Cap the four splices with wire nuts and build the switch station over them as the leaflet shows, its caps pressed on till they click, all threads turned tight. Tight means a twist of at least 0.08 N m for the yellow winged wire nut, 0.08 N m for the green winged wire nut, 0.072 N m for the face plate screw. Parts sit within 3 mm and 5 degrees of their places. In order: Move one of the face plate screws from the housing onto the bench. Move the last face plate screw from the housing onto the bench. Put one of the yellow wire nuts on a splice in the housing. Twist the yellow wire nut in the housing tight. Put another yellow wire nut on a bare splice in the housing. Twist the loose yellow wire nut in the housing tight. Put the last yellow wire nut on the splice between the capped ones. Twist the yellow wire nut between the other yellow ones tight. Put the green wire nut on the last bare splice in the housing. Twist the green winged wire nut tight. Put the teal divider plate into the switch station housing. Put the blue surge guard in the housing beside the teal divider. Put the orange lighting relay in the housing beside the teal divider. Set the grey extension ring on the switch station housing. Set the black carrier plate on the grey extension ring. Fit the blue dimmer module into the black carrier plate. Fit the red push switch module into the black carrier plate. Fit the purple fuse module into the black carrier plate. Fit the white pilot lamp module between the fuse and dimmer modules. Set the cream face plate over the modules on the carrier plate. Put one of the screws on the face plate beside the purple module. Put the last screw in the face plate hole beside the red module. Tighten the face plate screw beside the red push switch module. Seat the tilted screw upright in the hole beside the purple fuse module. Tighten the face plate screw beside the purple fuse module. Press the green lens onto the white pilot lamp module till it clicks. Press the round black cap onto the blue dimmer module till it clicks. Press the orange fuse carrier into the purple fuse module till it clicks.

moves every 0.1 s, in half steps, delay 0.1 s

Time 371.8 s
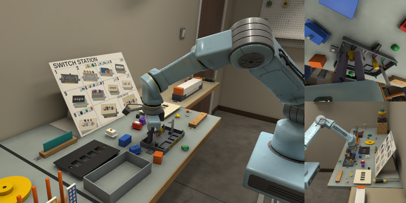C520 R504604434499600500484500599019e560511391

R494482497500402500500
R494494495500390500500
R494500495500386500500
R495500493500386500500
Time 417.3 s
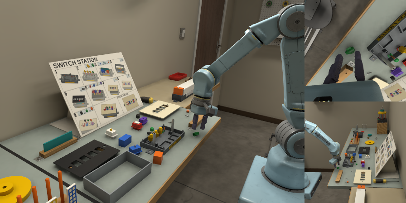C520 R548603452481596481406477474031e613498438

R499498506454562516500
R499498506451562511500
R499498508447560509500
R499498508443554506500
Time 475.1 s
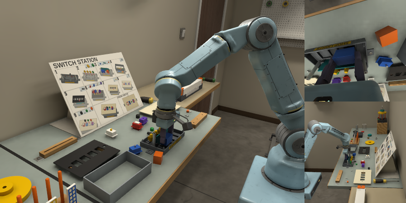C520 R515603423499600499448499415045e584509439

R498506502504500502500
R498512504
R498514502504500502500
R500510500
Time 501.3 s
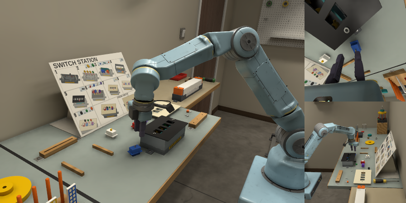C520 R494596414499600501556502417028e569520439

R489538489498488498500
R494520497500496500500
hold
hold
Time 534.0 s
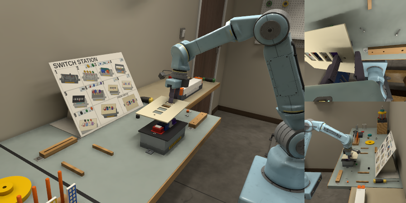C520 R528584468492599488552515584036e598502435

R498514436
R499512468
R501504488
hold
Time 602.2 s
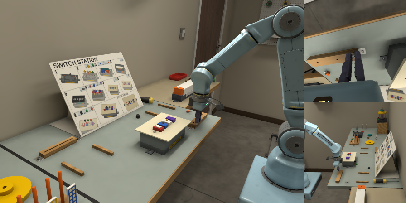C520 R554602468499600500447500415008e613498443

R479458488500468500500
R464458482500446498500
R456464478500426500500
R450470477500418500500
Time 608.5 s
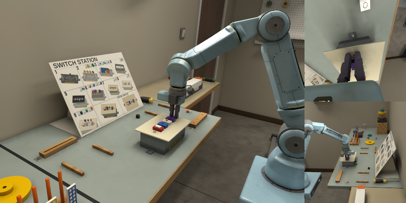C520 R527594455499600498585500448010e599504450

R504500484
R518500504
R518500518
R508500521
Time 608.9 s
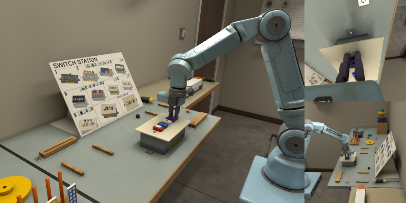C520 R528594454498600499586501448012e601503449

R493500513
R482500496
R480500482
R488500479
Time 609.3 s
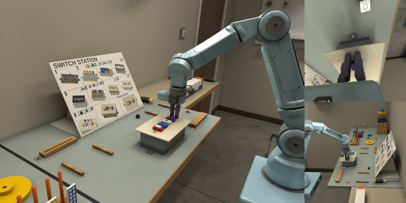C520 R527594455499600498585500448010e599504450

R505500486
R518500504
R518500518
R508500521
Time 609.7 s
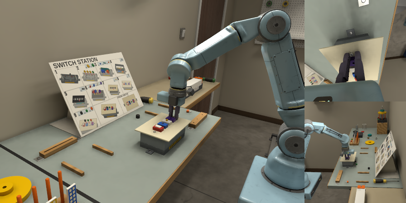C520 R528594454498600499586501448012e601503449

R493500513
R482500496
R480500482
R488500477
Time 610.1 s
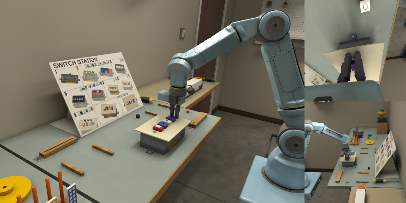C520 R527594455499600498585500448010e599504450

R505500486
R518500504
R518500518
R508500521
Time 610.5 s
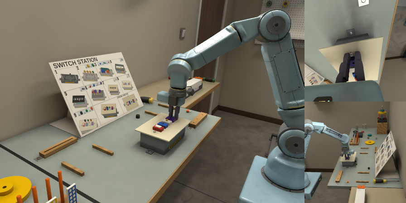C520 R528594454498600499586501448012e601503449

R493500513
R482500496
R480500482
R488500479
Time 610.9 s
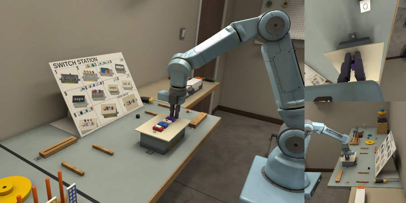C520 R527594455499600498585500448010e599504450

R505500486
R518500504
R518500518
R508500521
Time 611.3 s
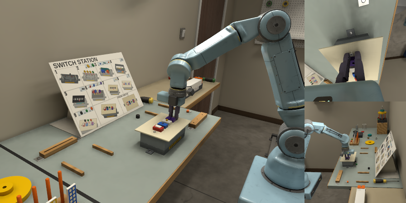C520 R528594454498600499586501448012e601503449

R493500513
R482500496
R480500482
R488500479
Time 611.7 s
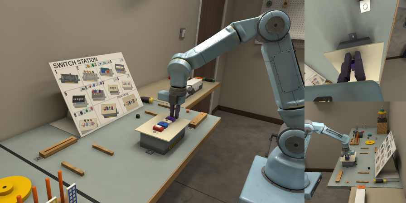C520 R527594455499600498585500448010e599504450

R505500486
R518500504
R518500518
R508500521
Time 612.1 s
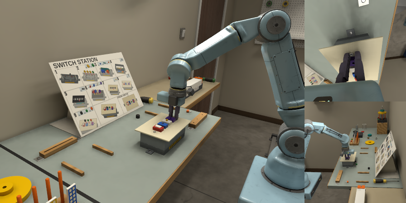C520 R528594454498600499586501448012e601503449

R493500513
R482500496
R480500482
R488500479
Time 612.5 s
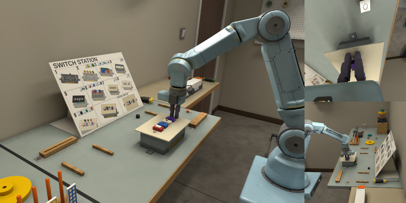C520 R527594455499600498585500448010e599504450

R505500486
R518500504
R519500516
R508500521
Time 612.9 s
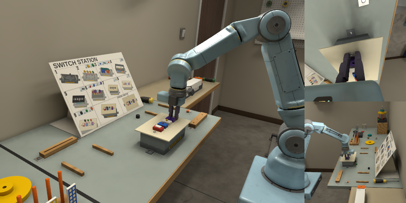C520 R528594454498600499586501448012e601503449

R493500513
R482500496
R480500482
R488500479
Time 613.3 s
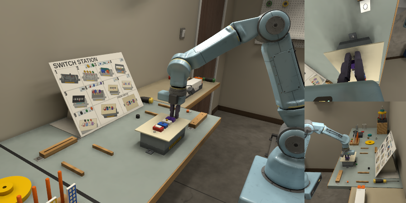C520 R527594455499600498585500448010e599504449

R505500486
R518500504
R519500516
R508500521
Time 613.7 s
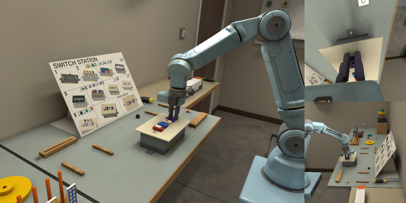C520 R528594454498600499586501448012e601503449

R493500513
R482500496
R480500482
R490500479
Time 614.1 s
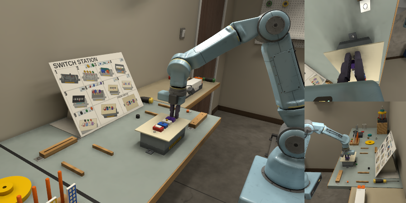C520 R527594455499600498585500448010e599504449

R505500486
R518500504
R518500518
R508500523
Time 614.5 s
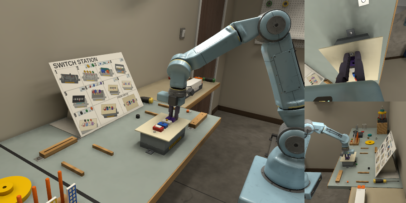C520 R528594453498600499586501448012e601503449

R493500513
R484500496
R480500482
R488500479
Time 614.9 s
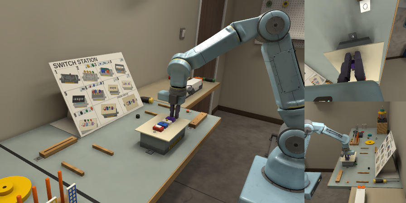C520 R528594455499600499585500448010e599504450

R502500482
R516500502
R519500516
R509500513
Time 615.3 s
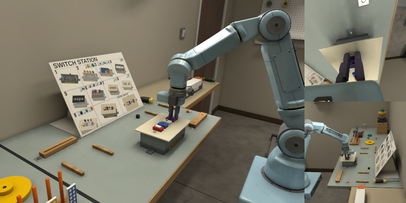C520 R528594454498600499586501448012e601503449

R496502502
R494502497
hold
hold
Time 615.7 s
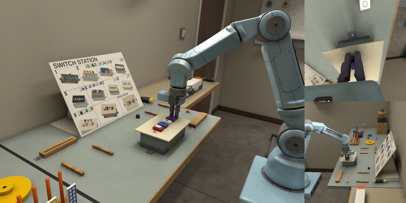C520 R528594455498600499585501448010e600503449

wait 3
R500500502502474500500
R500500504502448500500
R500500504502438498500
R498500504500440498500
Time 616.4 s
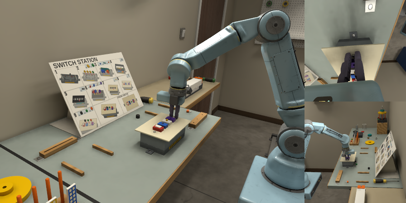C520 R527594455499600500596501471010e600504451

R498500502500462500500
hold
hold
R500500500500500500500
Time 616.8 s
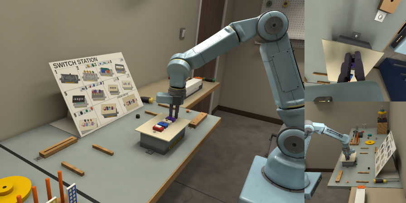C520 R527594455499600500600501493010e600504452

hold
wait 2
R500500500498500500490
hold
hold
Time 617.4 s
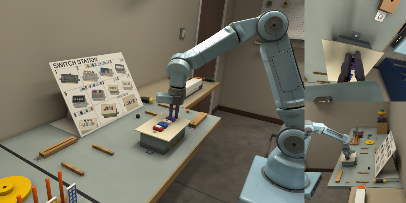C520 R527594455499600499600501494009e600504452

hold
hold
hold
R502500500500502500500
R502500498500522500500
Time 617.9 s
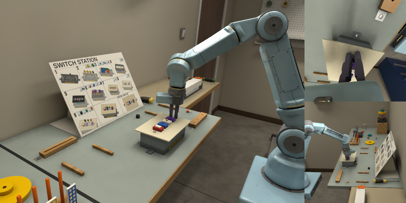C520 R527594455499600499600501493008e600504452

R502500498500546500500
R502500496500568498500
R502500496498578498500
R500500496498582500500
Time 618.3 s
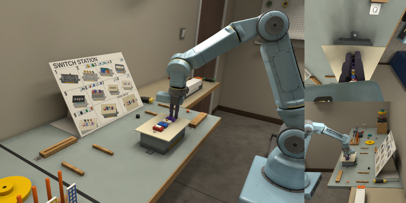C520 R527594455499600499590500457008e600503450

R500500496500580500500
R500500496500574498500
R500500496500564498500
R500500498500538500500
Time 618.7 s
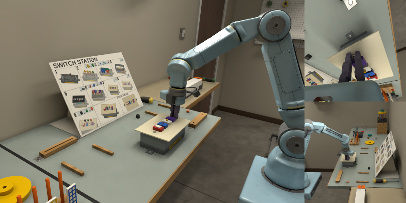C520 R527594454499600499553499415008e599503447

R500500500500514500500
hold
hold
hold
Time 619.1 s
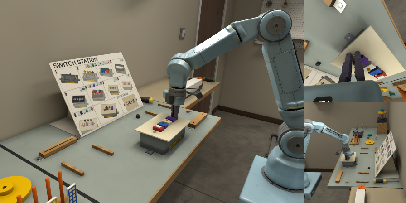C520 R527594454499600499543499410008e599503446

R500500500500500500510
R500500500500500500505
hold
hold
R500496500500496500500
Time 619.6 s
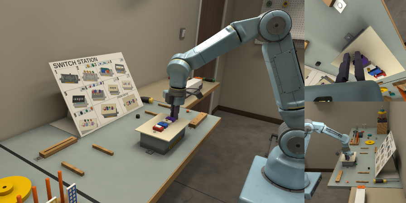C520 R527594454499600499543499410013e599503446

R502488500500490500500
R502480500500486500500
R504476500500482500500
R498472500500490500500
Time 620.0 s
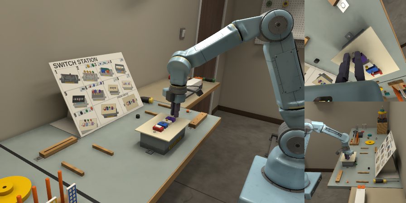C520 R528590454499600499552499414013e601502446

R490466501498510498500
R478468502497534494510
R468476503497556490500
R462484502497570488500
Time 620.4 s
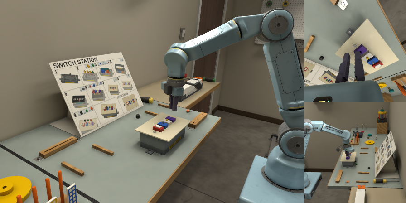C520 R524583454503600497531496405020e598503446

R459490504497574486500
R457496504497574486500
R453504503500574484500
R445514505502568484500
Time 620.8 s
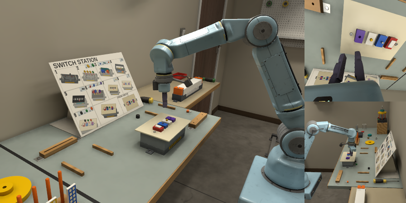C520 R514582455511599491476494403023e587509447

R433530509503558486500
R441552510503538490500
R463574510500516496500
R487580509
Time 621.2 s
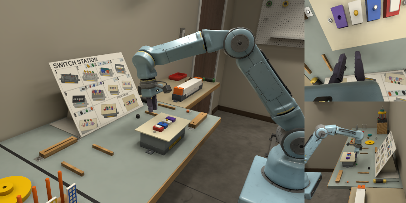C520 R503593457516598489448499415023e572520449

R507568507
R514544503
R508518501
hold
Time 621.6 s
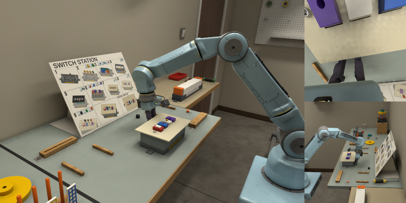C520 R504603458516598489448498415023e571521450

hold
hold
hold
R502514500
R504526500
